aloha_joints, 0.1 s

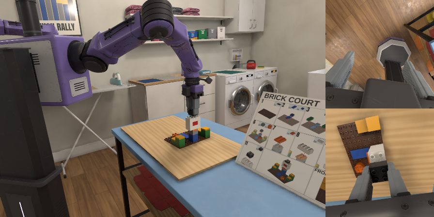R joints 45 121 107 114 82 72 16, 279 -572 169, 0 0 -100, -68 -73 0, 31. L joints 153 49 36 102 -23 -102 64, 478 293 387, 0 0 -100, 0 -100 0, 94. Torso joints 815. Camera -642 -679 444, 93 25 -27, 24 -97 -6
[2.668, 0.855, 0.632, 1.785, -0.402, -1.777, 1.124, 1.00, 0.791, 2.104, 1.869, 1.982, 1.430, 1.261, 0.282, 0.32, 0.815]

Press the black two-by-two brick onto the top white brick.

[2.668, 0.856, 0.632, 1.786, -0.402, -1.777, 1.124, 1.00, 0.789, 2.093, 1.865, 1.978, 1.425, 1.254, 0.290, 0.00, 0.815]
